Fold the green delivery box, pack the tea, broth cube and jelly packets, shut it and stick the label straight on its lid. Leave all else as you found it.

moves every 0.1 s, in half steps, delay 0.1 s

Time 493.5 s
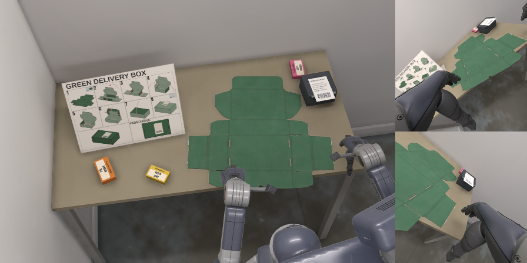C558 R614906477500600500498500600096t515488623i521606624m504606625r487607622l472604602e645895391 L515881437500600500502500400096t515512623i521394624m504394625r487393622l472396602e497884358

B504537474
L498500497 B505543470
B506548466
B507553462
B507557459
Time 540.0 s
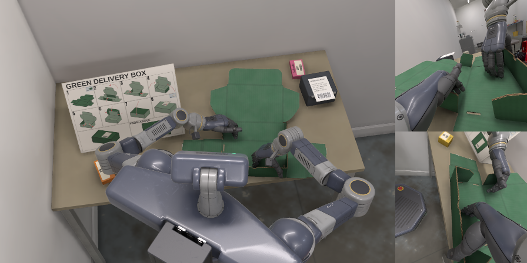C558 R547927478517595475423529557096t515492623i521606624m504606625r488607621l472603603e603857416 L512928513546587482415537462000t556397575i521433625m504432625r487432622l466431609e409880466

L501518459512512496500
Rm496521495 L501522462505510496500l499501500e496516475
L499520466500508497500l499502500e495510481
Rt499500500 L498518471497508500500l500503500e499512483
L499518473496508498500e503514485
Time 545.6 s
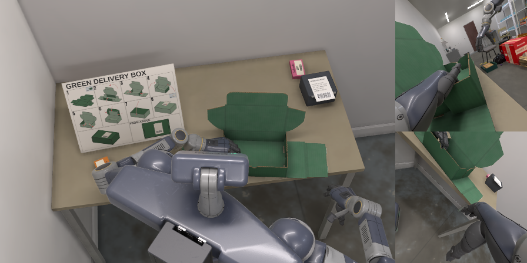C558 R603928439500600500469500595096t515488623i521606624m504606625r488607621l472603603e615851342 L513934491548586483412546487000t554396575i521433625m504432625r487432622l468437607e406888453

Rt556554488i503525486m500525493r498515495l497506496
Rt550579468i504530479m500533487r497522490l493513490
Rt512586454i504527478m500530484r496529481l491514488
Rt485562463i503515485m500521484r497518487l491514487
Rt479532481r498510491l494508491
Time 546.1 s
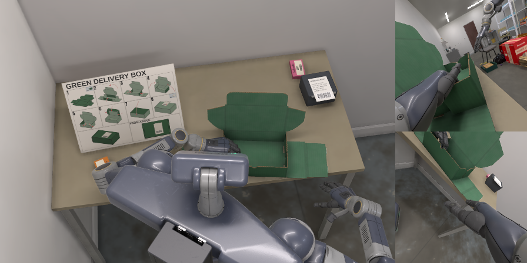C558 R603928439500600500469500595037t570591582i526639603m504648608r483639604l464616593e615851342 L513934491548586483412546487000t554396575i521433625m504432625r487432622l468437607e406888453

Rt491511492m500506494r499506493l497505494
Rt493505497l499502497
R504530505t495503499l499502497
R507576512
R504588522
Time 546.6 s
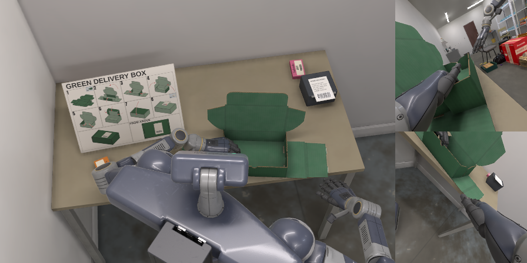C558 R604936440500600500469500595028t556604574i526640601m504654602r482644597l460622586e614857345 L513934491548586483412546487000t554396575i521433625m504432625r487432622l468437607e406888453

R500566530e502540542
R498526534
R497486532
R494458532499498498500
R488446534496494498500r500499501
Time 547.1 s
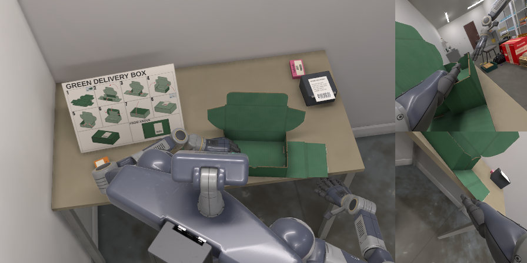C558 R603942448500600499469501595028t556604574i526640601m504653602r482644597l460622585e616861353 L513934491548586483412546487000t554396575i521433625m504432625r487432622l468437607e406888453

R476440534492488496500r500499502
R462434529488480494500r501500501e520444553
R458436530487470493500m501503497r501501499e517442565
R458442537483458491500m502503496
R461452545483448491500m502503497r500501498
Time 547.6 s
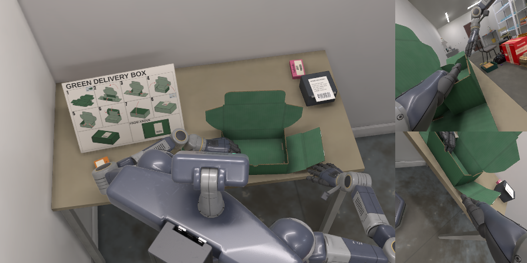C558 R596924457508599488448514584027t556604574i526640601m503651605r483644598l460622585e621846370 L513934490548586484412546487000t554396575i521433625m504432625r487432622l468437607e406888453

R469462552488444491500m502505494
R475470557494442495500m501503496 L500526493
R482478559498440501500m501499500e482508585
R488486544504456505500m501504494e485506559
R494492522502482503500i497505494m502507491e492504526
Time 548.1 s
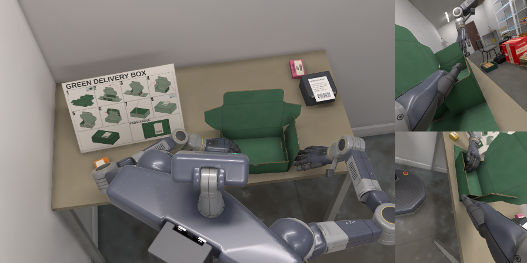C558 R591917470517598489416520550025t556604574i530639603m504648608r483644597l460622585e619846390 L513934490548586484412546487000t554396575i521433625m504432625r487432622l468437607e406888453

Ri497506493m502508489 Ll497494502
Ri496505493m502508488 Lm500501501l496493502
R497498502i495505493m502508488 Lm500502501l495492501
Ri495505493m502508488 Lm500503501r501501500l495493501
Ri494505492m502508487 Ll498496500
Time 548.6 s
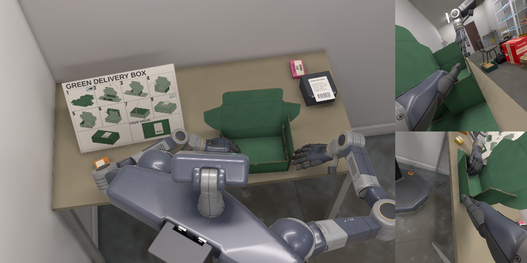C558 R591917471518598490413520546027t556604574i531641600m504650606r483644597l460622585e618847393 L513933490548586484413547487000t554396575i521433625m504432625r487432622l463428609e406888452

Lm500503501l502502500
Ri493503493m503507487
Ri492502495m503506490 L500528493
R500496503i492503495 L501528494 B500499502
R501496502502504503500i491503496 L504528495496504501500 B499499504
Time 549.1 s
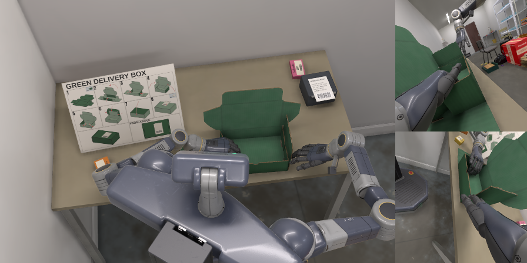C558 R591917471518598490413521545029t556604574i530642594m503653599r483644597l460622585e618846393 L513933491549586484413547487000t555396575i521433625m504433626r488433622l464429609e406889452

R502496499i490503497 L506528495496506501500 B499499505
R503496498502506503500m504506494 L508528494496506501500 B499498506
R504496499i490503498m505506495 L509528496496506501500 B498497509
R508496497502508503500i490502498m506505495 L513528497496508501500 B497497511
R508496494502508503500i490502498m507505495 L515528496496508501500 B497497512
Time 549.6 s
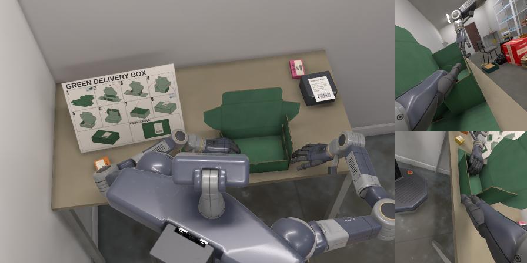C558 R591917471518598490413521545030t556604574i528643595m502653599r483644597l460622585e619847393 L514933491549585484413548487000t555396575i521433625m503433626r488433622l464429609e407889451

R508496494501508502500i489502498 L515528496496508501500 B498496513
R510496493500508503500m508505495 L518528497496510501500e522506526 B497496514
R513496490501508504500i489501498m509505495 L522528499496510501500 B497496516
R513496487502510503500i489501499m509504495 L522528499496510501500 B496495517
R513496487501510502500m510504496 L522528499496510501500 B496494518
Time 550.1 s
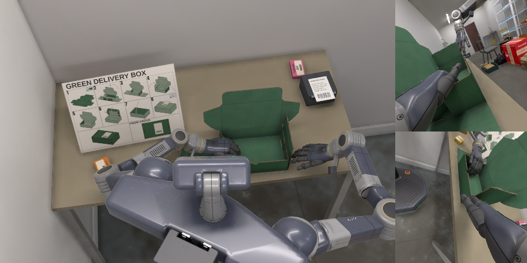C558 R591917471518598490414520546029t556604574i528643596m502653601r483644597l460622585e620847394 L514933491549585484413548487000t555396575i521433625m504433626r488433622l464429609e408889450

R516496488501510502500i488501499m510504496 L524528499496512501500 B496494519
R517496487501510502500i489502497m511504495e507492477 L527528499496512501500 B496494521
R519498485502510503500m511505493 L527528499496512501500 B496494522
R517496487501510504500 L527528499496512501500 B496494522
R517498487500510503500m510505493 L528528501496512501500 B495494522
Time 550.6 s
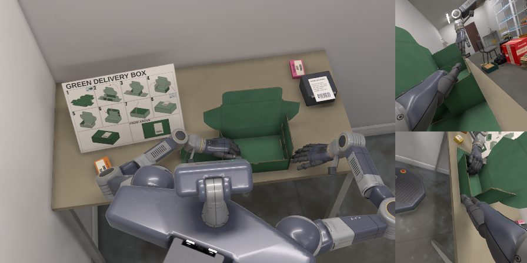C558 R592917471518598491414520547029t556604574i524643597m505653603r483644597l460622585e623846394 L514933491549586484413547487000t555396575i521433625m504433626r488433622l464429609e410889448

R517498482500510503500m507506492 L530528502496512501500 B495493523
R515498481501510502500i499502497 L528528501496512501500 B495493523
R517498482501508502500i501502498m505506491 L530528500496512501500 B495493524
R517498482500508503500i504501499m504506492 L531528501496512501500 B495493524
R515498481500508503500i504501500e508494474 L531528501497514500500e538500534 B495493524
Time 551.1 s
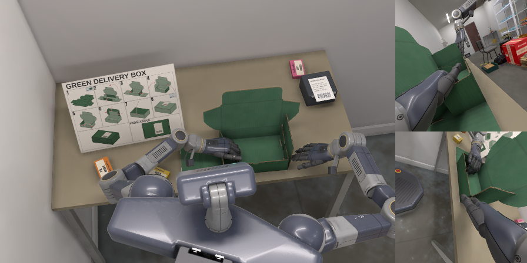C558 R592917471518598490414520548030t556604574i520644596m508653603r483644597l460622585e626846394 L514933491549586484413547487000t555396575i521433625m504433626r488433622l464429609e413889444

R515498481501508502500i505501499m503506491 L530528500497512500500 B495494523
R515498481501508502500i505501499m502506491 L530528500496512501500 B496494523
R514498479500506503500i503498502m501506491 L530528500496512501500 B496493523
R517500482500506503500i502500500m501506491 L528528501496512501500 B495493523
R515500483501508502500i501500500m500505492 L528528501496510501500 B495494522
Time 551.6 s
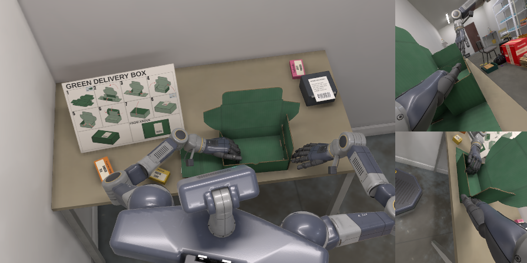C558 R592917471517598490414520547028t556604574i525640601m507653601r483644597l460622585e628845395 L514933491549586483413547487000t555396575i521433625m504433626r488433622l464429609e417887442

R514498482500508500500i502503496m500504493 L527528499496510501500 B496494521
R513498485500506500500i501503496m500505493 L524528499496512501500 B496494520
R515498486501506502500 L524528499497510500500 B496495519
R515500486500506503500m500507493e505492481 L524528499497510500500 B496495518
R510498487500506500500i500499500m500506494e505492481 L522528499496510501500 B497495517
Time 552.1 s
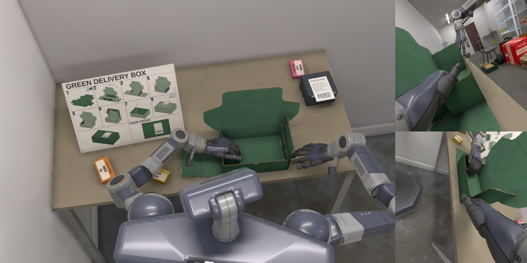C558 R591917471517598491414520547028t556604574i526641601m505653600r483644597l460622585e630845396 L513933490549586484413548487000t555396575i521433625m504434626r488433622l464429609e420886440

R509498488500506500500i500503496e505496481 L519528498496508501500 B497495515
R507500490500506503500m500504496 L518528497496508501500 B497496514
R508500491m500505494 L518528497 B497497513
R507498492500504500500m500505495 L515528496496506501500e528498514 B498497511
R504500492500504500500m501505495 L512528496496506501500 B498497509
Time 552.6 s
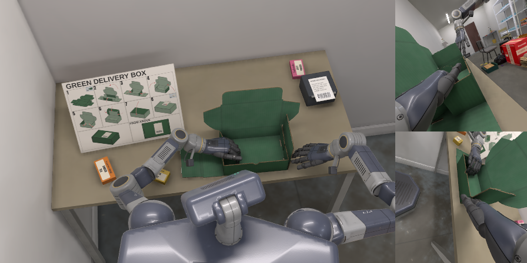C558 R591917471517598491414520547028t556604574i526641600m504653602r483644597l460622585e632843397 L513933490549586484413547487000t555396575i521433625m504434626r488433622l464429609e424884438

R502500493m501505493 L509528496496506501500 B498497508
R501500494501502502500i500499500m502506492 L508528494 B499498506
Ri501503496m502505493 L507528492496504501500 B499499504
R498498497m503505492 B500500503
R496498498m502505493
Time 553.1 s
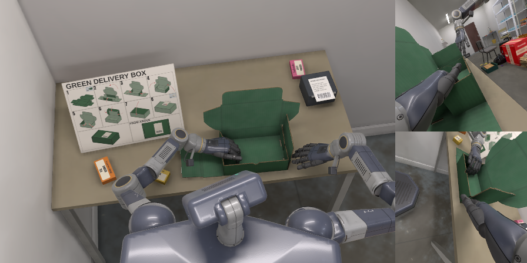C558 R592917471517598491414520547028t556604574i526640602m503654602r483644597l460622585e632843397 L514933491549586484413547487000t555396575i521433625m504434626r488433622l464429609e426884437

R494500499498500501500i500503496m503505493
Rm503505494 L500526493
Ri500499500
Ri500503496
hold
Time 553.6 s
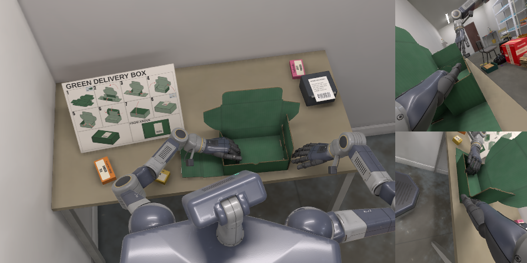C558 R592917471517598490414520547027t556604574i526639603m504654601r483644597l460622585e632843397 L513933491549586483413547487000t555396575i521433625m504434626r488433622l464429609e426883437

hold
R498500501500500500500t503498501i500502498m500499501 L498500501500500500500
Rt519481511i499493506m500494506r500498503
Rt521452530i497480517m499479516r502491510l502498504 Lm500498499r499499500
Rt499425544i496474519m500470518r503481516l505495507 Lm500498499l502502500
Rt456411539i496476515m501469514r504471519l509488512 Ll502503500
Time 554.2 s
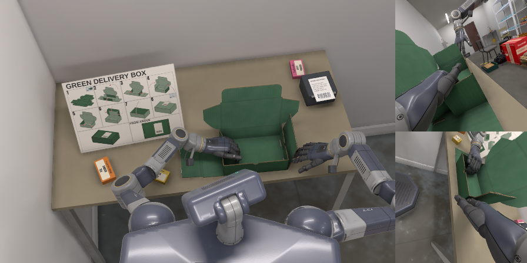C558 R591917472517598490414520548045t577573595i524628612m503639614r484639604l461622587e632843397 L513933491549586484413547488000t555397575i521433625m504434626r488432622l465429609e425884437

Rt442431520i498483509m500479508r503479512l509487511 Ll502503500
Rt459460503m500483504r502482507
Rt484482497m500487502 Ll501502499
Rt492493498m500490501l501497502 Lt501501500
R494494505501496504500t494507501i500495501m500493500r500494501l502494504 L499506496
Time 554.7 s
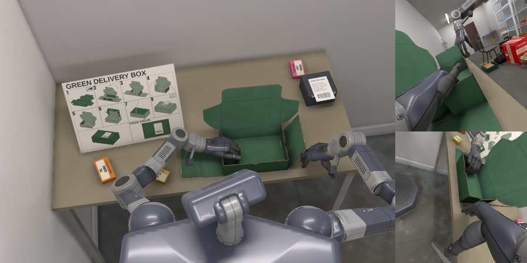C558 R592917472517598490414520547096t521490624i521604625m504606626r487608621l471607600e632843397 L513933491549586484413547488000t555397575i521433625m504433625r487432622l467432609e425883437

R478474534506484521500t496512501i500488500m500489499r500487501l501489507 L500514493
R464454565511472537500t498512500i500490500m500489499r500487500 L498520491
R457448578512466546500t499510500i500493499m500495500r500489500 L500520493
R456452577511464547500t500504500m500495500r500496500l501492503e458538583
R455462560509468541500t500504500i500496500r500495500l501497501 L500520493
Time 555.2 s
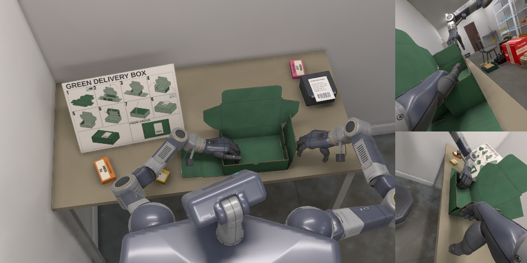C558 R584908484493600498405494531073t515502624i521591626m504590625r488592622l472596606e628852406 L513933491549586484413547488000t555397575i521433625m504433625r487432622l467433609e425884437

R454474542505472536500t500505500i500499500m500499500r500497500l500495502
R452494526502476529500t501517499i500493500m500498500l500498501
R448512517499482521500t501527497i500487500m500494500
R447526513498486514500t500495500i500500499m500501500
R450536513499488508500i500506499
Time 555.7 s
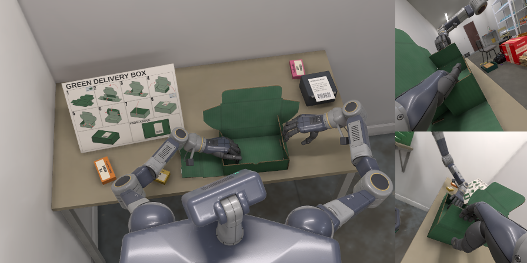C558 R569904496461592495408461505042t516525623i521579626m504583625r488588622l472590609e613861426 L513933491548586484412547488000t555397575i521433625m504433625r487432622l467433609e425883437

R461542515498488501500i500510500m500506500
R471544515498490491500i500508500m500504500
R479542511501494482500i500502500m500504501e473492528
R486538511503496478500i500499500
R490534510505498476500i500498500
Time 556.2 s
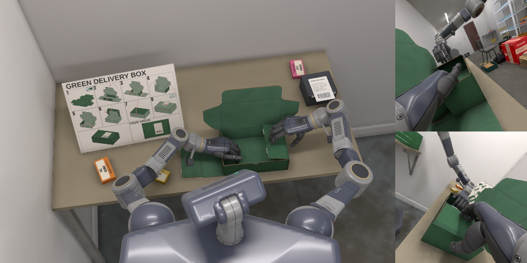C558 R561914499464593491407464497068t515506624i521590625m504588625r488588622l472590609e605862434 L513933491548586484412547488000t555397575i521433625m504433625r487432622l467433609e425883437

R492530509504500479500m499500500
R495518504503500488500i500499500m499499500
R498506501m499498500
Rm500497500
hold
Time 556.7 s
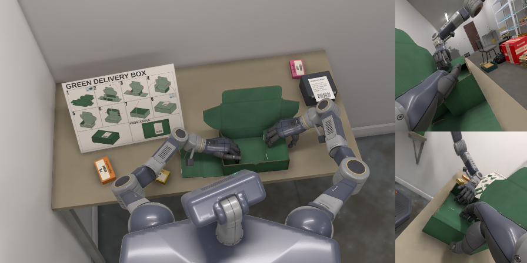C558 R560921501477597494403477495068t515506624i521588625m504590625r488588622l472590609e603861436 L513933491548586484412547488000t555397575i521433625m504433625r487432622l467433609e425883437

R500502500500500497500t500505500i500499500m500499500r500495500l500496500
R500508503501500492500t500512500m499500500r500488500l500489500
R498516507502500486500m499500500r500488500l500489500
R499518508502500483500t500511500m500501500r500501500l500489500
R500518507503500485500t500502500i500496500m501498500r500501500l500505500 L501518494497498500500
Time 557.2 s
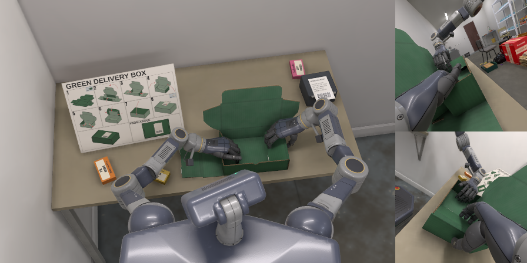C558 R560923502485599495401484494057t515517625i521587625m503590625r488580622l472578609e602861437 L513933491548586484412547488000t555397575i521433625m504433625r487432622l467433609e425883437

R499522506503498485500t500503499i500494500m501496500r499500500l500506500 L500518497499494508500
R498528504503496485500t500503499i500493500m500495500r500499500 L501518502498490517500
R498532501503494485500t500504499m500496500r500499500l500499500 L500518507498488524500e492474516
R500530500503494488500t500504500i500495500m500496500r500499500l500498500 L500518510498486527500r500501500
R500518500t500504500l500497500e492496506 L497518510496490518500m498503502
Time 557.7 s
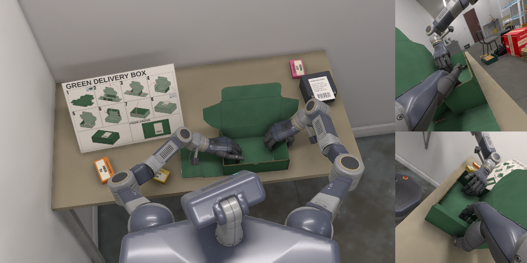C558 R560930503500600498401500490046t515522624i521580625m504584625r488582622l472581610e599861439 L513933492535593487407533481000t556398575i521433625m505431624r488431621l467433609e422878440

Rt500505500i500496500m500497500 Lm498504503r500503501
Rt500507499i500495500m500497500r500499500l500497500 Lm498507502r499503501
Rt500508499i500494500m500497500 Lm498507502
Rt500509498i500493499m500497499r500498500l500498500 L493524500498498507500
Rt501510498i499492499m500497499l500498500 Lr500500499
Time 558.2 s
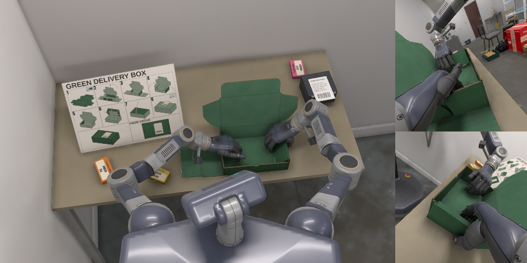C558 R561931503500600498401500490040t515524624i521578625m504580625r488580622l472577609e599860439 L514933492534593488407531479000t556398575i521433625m503433626r487434622l467433609e422877440

Rt501512498i499491499m500497500r500498500l500498500 Lm500504500r500498499
R497500500500498500500t501512497m500497500r500498500 Lm501503500
Rt501514497i500491499m500497500r500498499l500498500 Lm501502499r501499500
Rt501515496i500491498m500497499r500497499 Lm501502499
Rt501516496i500490498m500497499l500498500
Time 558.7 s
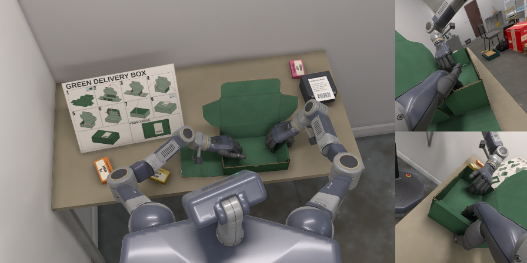C558 R561931503501600498401501489032t516527623i521574625m504575625r488577621l472574609e599860439 L514933493534593488407531479000t556398575i521433625m505432624r488432621l467433609e422877440

R497500500500500500500t501517495i500491498m500497499r500498500 L497500500500500500500m499503501
Rt501518495i500493499r500498500l500498500 Lm498504502r499500501
R496498498t501515495i500491498m500497500l500498500 Lm497502503
Ri500490498m500497500r500498500l500498500 Lm497497503
Rt501513496i499488498m500497500r500498500l501498500 Lm497492504
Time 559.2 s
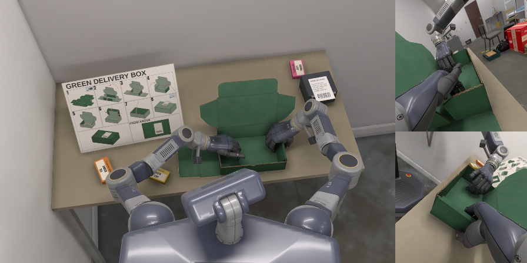C558 R561932504501600498401501489019t516536622i521569625m504571624r488574621l472572609e599860439 L513932493535593489408532479000t556398575i521433625m503438625r487432622l467433609e421877440

Rt502514496m500497500r500498500l501498500 Lm499487503
R498496497t502516495i500488497m500497500r500498500l500497500 L500514497498500504500m502485502
R495496494t501510497i500491498l500497500 L501526494495500506500m505486501
R495494494500500503500t501505499i500494499m500501501 L502528493495500506500m506488501
Rt501502500i500497499m500502501 L500526493m505494501r501500500
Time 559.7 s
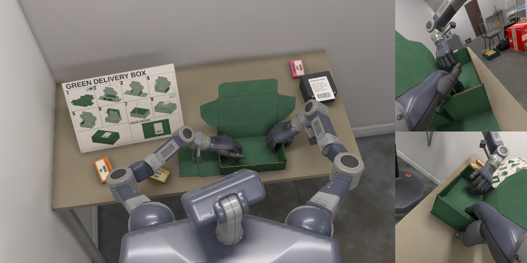C558 R561931503501600498401501489015t515536623i521566625m504567624r488571621l472568610e600860439 L513933493533594489407530478000t556398575i521433625m506425626r487432621l467433609e422877440

Rt501501500i500498499m500503501 Lm500506500r501500502
R496498498t501500500i500499500r500501501 Lm497510499r500501503
Rt501499500i500499500m500502500 Lm495515498r500505502
Ri500499500 Lm495516497r499505502
Rt502507498i500496499m500499500r500499500l500498500 Lm496516496r499504502
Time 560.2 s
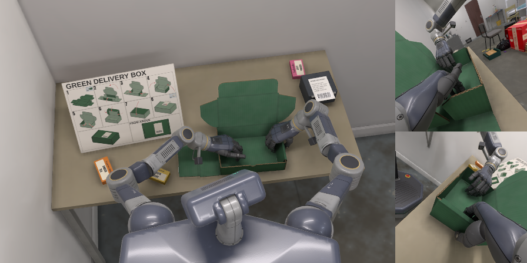C558 R560931503500600498401500489023t515532624i521568625m504571625r488572622l473568610e600860439 L514933493534593490407531479000t556398575i521433625m504428626r487434621l467433609e422877440

R500500500t502518494i500490497m500495499r500497499 Lm498516495r500501502
R500498503t504528488i500484495m500492498r500496499 Lm500516495r501498502
Rt504530486i499483494m500492497r500496499 Lm502512497r501495502
Ri499485495r500497499 Lm503504500r501493502
R490492500500500503500t503525488m500497499r500497500l500499500 L496528491m503496504r501490501
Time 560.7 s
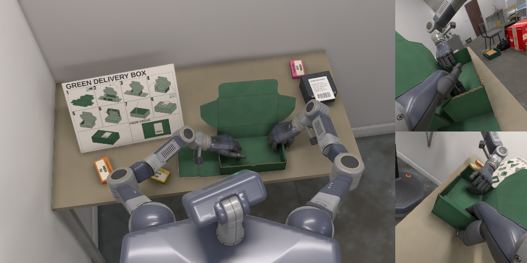C558 R562931503501600498401500490006t516541621i521561623m504562622r488568621l472566610e600860439 L514933493534594490407531479000t556398575i521433625m503440622r488435622l467433609e422877440

Rl500498500 Lm504490505r499487501
R490490500501500504500i500486495m500498500r500498500 Lm505486505r498488501
Rt503525488m500497500r500497500l500498500 Lm504483505r498500500
Ri499485495 Lm500483505r500507499
Rm500496499r500498500l500498500 Lm496484505r500515498
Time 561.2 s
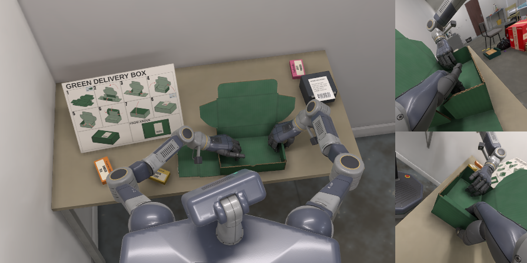C558 R562931503499600498401499490004t516541622i522560624m504561623r488563621l472563610e600860438 L513934493533594489407530478000t556398575i521433625m507432622r486422622l467433609e422877440

Rt503526487i499484494m500496499r500497500 Lm495491504r501516498
Rt503527487m500495499l500498500 Lm495501503
R490494500504500502500t503524488i499485494 Lm496509502
R494498495522500506500t502521491i498487495m500497499r500498500 Lm497509502
R494500489540498512500t502519492i498488496
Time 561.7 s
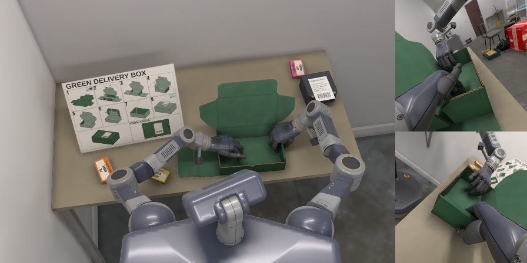C558 R561931503498600501401498490004t515541623i522560625m504561624r488561621l472561610e601860438 L514933493534593489407531479000t556398575i521433625m501428625r487432622l467433609e422877440

R497502487549496518500t502517493i499489496e564538423
R499506488551494521500t503516494i500490497m500498499e550550417
R500506490551494521500i500491497e532562417
R498506491549494521500t503516494e516566422
R500508493539494515500t503515494i500492497
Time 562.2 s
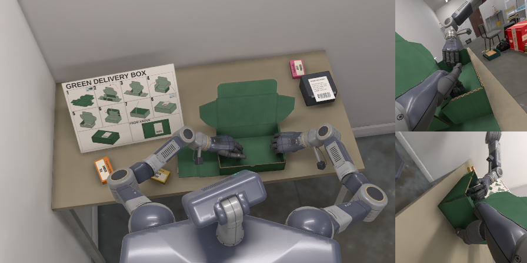C558 R561931502479585548403486482005t516539624i521559625m504560623r488560621l472561610e616874414 L514933493534593489407532479000t556398575i521433625m500428626r487436621l467433609e422877440

R501514494527494509500t501516493i500493498
R501522494t499518492m500501500r500499500
R502528493511494501500t498519492r500499500
hold
R502528493r500499500
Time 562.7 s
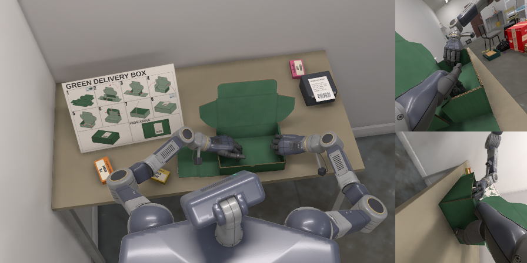C558 R561930503477581554403485481007t519538624i521558624m504561623r488559621l472561610e615877411 L513933492535593489408532479000t556398575i521433625m500427627r487437621l467433609e422877440

hold
hold
R502532493r500498500
R502536493
R502538493
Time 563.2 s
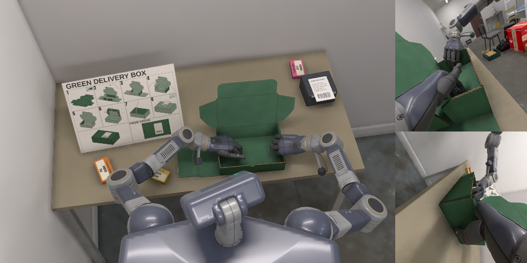C558 R561930503477581554403484481007t518538624i521558624m504561623r487559621l472561610e615877411 L513933492535593489408532479000t556398575i521433625m500427627r487437621l467433609e422878440

Rt499518493r500498499
hold
hold
R502542493
R502546493
Lm501509500
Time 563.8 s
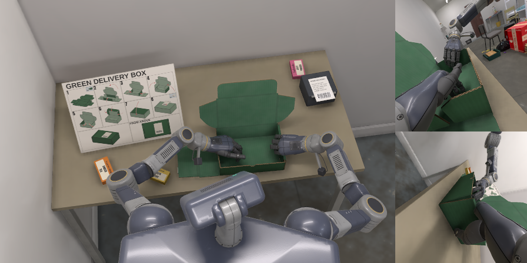C558 R561930503477581553403484482006t518538624i521557624m504561623r487558621l472561610e615878412 L513933492535593489408532479000t556398575i521433625m499426627r487437621l467433609e422878440

R502548493
hold
hold
R502532496t500511496i500497499r500499500
R500518497517494502500t500502500i500499500r500499500
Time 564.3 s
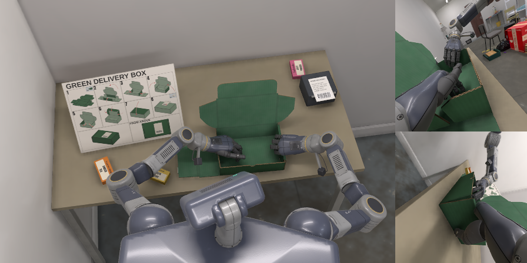C558 R561930503477582553403484482006t517538624i521558624m504561623r487559621l472561610e615877412 L513933492535593489408532479000t556398575i521433625m500426627r487438620l467433609e422878440

R499506498t500499500i500501500m500501500r500501500l500501500e501516479
R499496498t499498500i500503500m500503500r500503500l500503500
R499494498t499498499i500503499m500503500r500504500l500504500
R500494497i500502500m500501500
Rm500497500
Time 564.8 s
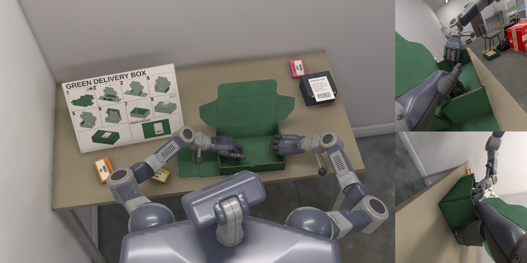C558 R561929502475579557403485479014t518534624i521561624m504563623r487562621l472565610e616878410 L514933493534593489408532479000t556398575i521433625m500428626r487438620l467433609e422878440

Rt499497500m500498500r500502500l500503500
Rt498496500i500501500m500500501
Ri500502501m500502502
Rm500502502
Rm500502501
R500504503i500501500l500499500
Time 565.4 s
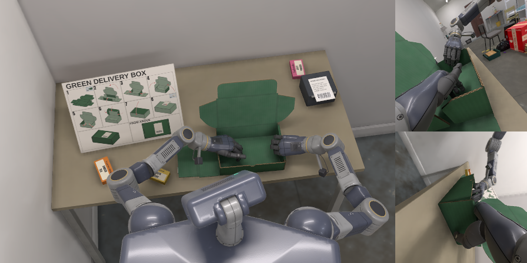C558 R561928502475577558404485478019t516530624i521563626m504563625r487564622l472567610e616878409 L514933493534593489408532479000t556398575i521433625m500428626r487438620l467433609e422877440

R498504504t499499501
hold
hold
hold
R498512501
R498520501
